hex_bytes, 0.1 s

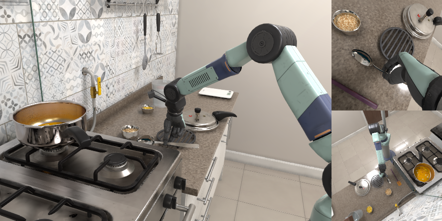R 22 523 1008, -23 91 -35, 28 41 87, 0, tips 15 41 123, 24 54 125, 6 54 124, -10 40 57, -21 40 52. Camera 573, 1 36 93, 100 -4 0

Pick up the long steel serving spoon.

8007FD7F9800800800FFF800800800800800800800800800800800800800800800
